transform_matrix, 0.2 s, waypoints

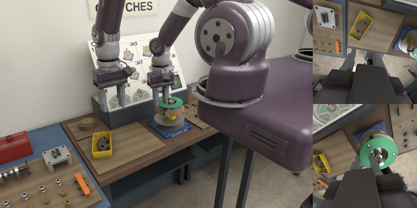R 479 42 127, 0 -1 -100, -23 -97 1, 29. L 439 263 194, -1 1 -100, 0 -100 -1, 52. Base. Camera -197 532 532, 74 -51 -44, -57 -82 -1
right matrix: 0.974 -0.226 -0.005 0.479 -0.226 -0.974 -0.006 0.042 -0.003 0.007 -1.000 0.127; gripper: 0.029
left matrix: 1.000 0.004 -0.005 0.439 0.004 -1.000 0.009 0.263 -0.005 -0.009 -1.000 0.194; gripper: 0.052
base: 0.000 0.000 0.000

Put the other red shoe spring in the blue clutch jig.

right matrix: 0.974 -0.225 -0.002 0.479 -0.225 -0.974 0.000 0.042 -0.002 0.000 -1.000 0.127; gripper: 0.000
left matrix: 1.000 0.004 -0.005 0.438 0.004 -1.000 0.009 0.263 -0.005 -0.009 -1.000 0.195
base: 0.000 0.000 0.001
